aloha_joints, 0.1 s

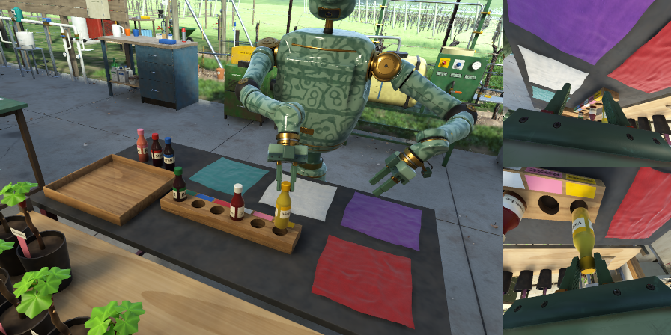R joints 74 -4 -74 57 64 -75 59, 631 83 200, 53 23 -82, -40 92 0, 26. L joints 18 67 -23 107 117 -80 -33, 413 316 160, 16 -55 -82, 96 28 0, 59. Torso joints 391. Base. Camera 1360 300 666, -80 -36 -48, -44 90 5
[0.317, 1.162, -0.394, 1.865, 2.040, -1.400, -0.568, 0.54, 1.296, -0.067, -1.286, 0.992, 1.113, -1.317, 1.034, 0.24, 0.391, 0.000, 0.000, 0.000]

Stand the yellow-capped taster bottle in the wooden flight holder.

[0.316, 1.163, -0.393, 1.865, 2.040, -1.400, -0.569, 0.54, 1.279, -0.071, -1.292, 0.973, 1.092, -1.287, 1.021, 0.17, 0.391, 0.000, 0.000, 0.000]
